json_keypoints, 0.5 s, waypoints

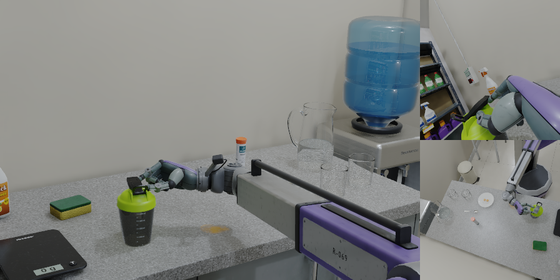R 678 -514 136, 56 79 -24, 82 -48 32, 7, tips 25 28 121, 15 70 123, 6 29 74, -8 26 70, -18 29 63. Camera 210 846 695, 21 -93 -29, -97 -23 3
{"arm": {"points": [610.9, -608.8, 164.2, 667.2, -507.2, 131.3, 689.1, -520.1, 140.0], "thumb": [24.6, 27.6, 121.2], "index": [15.0, 70.0, 123.0], "middle": [5.8, 28.7, 74.0], "ring": [-8.0, 26.4, 70.1], "little": [-17.5, 28.8, 63.0]}}

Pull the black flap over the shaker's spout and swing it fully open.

{"arm": {"points": [606.3, -604.7, 160.5, 668.9, -506.5, 128.1, 690.1, -519.1, 144.4], "thumb": [15.4, 25.0, 121.9], "index": [15.1, 69.9, 122.6], "middle": [5.7, 28.7, 74.0], "ring": [-8.7, 26.2, 68.6], "little": [-16.5, 29.5, 64.0]}}
